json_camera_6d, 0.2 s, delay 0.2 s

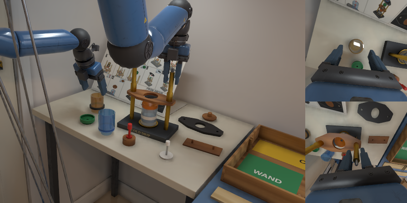R 63 -75 990, -8 91 41, 97 17 -17, 28. L -227 -50 1144, 9 71 70, 90 25 -37, 78. Base. Camera 540, 8 -91 -40
{"right": {"position": [0.063, -0.075, 0.990], "rotation": [0.225, -0.379, 0.898, 0.971, 0.166, -0.174], "gripper": 0.028}, "left": {"position": [-0.227, -0.050, 1.144], "rotation": [0.436, -0.657, 0.615, 0.895, 0.245, -0.372], "gripper": 0.078}, "base": [0.000, 0.000, 0.000]}

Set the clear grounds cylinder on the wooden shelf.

{"right": {"position": [0.065, -0.091, 0.983], "rotation": [0.226, -0.391, 0.892, 0.971, 0.164, -0.174], "gripper": 0.028}, "left": {"position": [-0.225, -0.040, 1.153], "rotation": [0.436, -0.657, 0.615, 0.895, 0.245, -0.372], "gripper": 0.078}, "base": [0.000, 0.000, 0.000]}
